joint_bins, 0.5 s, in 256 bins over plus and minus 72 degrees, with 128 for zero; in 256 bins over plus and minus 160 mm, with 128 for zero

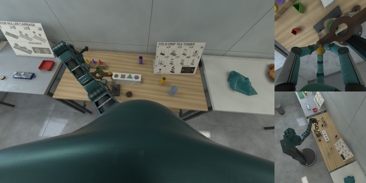R joints -45 46 77 -12 -85 -164, 501 391 312, 0 0 -100, -90 -44 0, 22, tips 0 -18 152, 17 10 153, -17 10 152. Torso joints 770. Base. Camera 91 4 883, 43 2 -90, 6 -100 0

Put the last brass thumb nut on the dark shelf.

128 126 126 128 132 129 12 128 128 128 128 128 128 128 128 128 128 128 128 128
